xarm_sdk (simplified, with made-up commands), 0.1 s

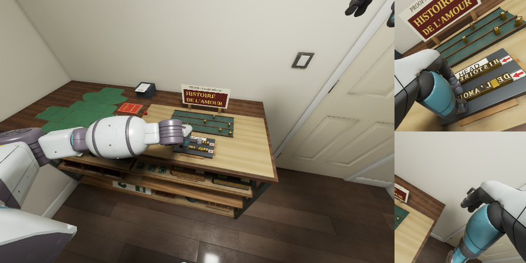R 630 -289 583, 0 0 -100, 100 0 0, 119, tips 21 -14 152, 30 130 154, 6 130 155. L 567 156 51, 0 -1 -100, -100 -8 0, 4, tips 21 -42 154, 24 -76 155, 9 -56 78. Base. Head 12 47. Camera 153 16 627, 66 14 -74, 20 -98 0
right.set_servo_cartesian([630.3, -289.1, 583.2, 180.0, -0.1, 90.1])
right.set_gripper_position(850)
right.move_thumb(21.3, -13.6, 151.9)
right.move_index(30.0, 129.6, 153.6)
right.move_middle(5.7, 130.3, 154.5)
left.set_servo_cartesian([566.9, 156.2, 51.2, -179.8, -0.6, -85.3])
left.set_gripper_position(28)
left.move_thumb(21.3, -42.0, 153.5)
left.move_index(23.6, -76.4, 155.2)
left.move_middle(8.5, -56.2, 78.3)
base.move(0.0, 0.0, 0.0)
head.move(11.7, 47.3)

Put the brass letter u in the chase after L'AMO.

right.set_servo_cartesian([630.3, -289.0, 583.0, 180.0, -0.1, 90.1])
left.set_servo_cartesian([566.9, 156.3, 51.1, -179.8, -0.6, -85.2])
left.set_gripper_position(24)
left.move_thumb(21.4, -41.6, 153.4)
left.move_index(23.3, -77.2, 155.1)
left.move_middle(8.5, -56.2, 78.2)
base.move(0.1, 0.0, 0.0)
